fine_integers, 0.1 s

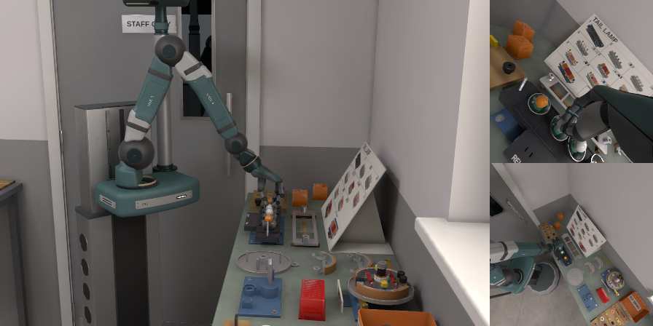R 299 362 71, 1 1 -100, 58 81 1, 5, tips 16 37 124, 24 56 125, 7 59 127. Base. Camera 1625 -812 627, -76 61 -23, 62 78 1
29926,36228,7132,9557,29897,147,519,1626,3732,12428,2351,5643,12545,658,5858,12697,0,0,0

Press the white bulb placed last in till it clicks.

29946,35973,7811,9632,29913,-19,440,1452,3820,12461,2342,5612,12535,706,5863,12806,0,0,-2
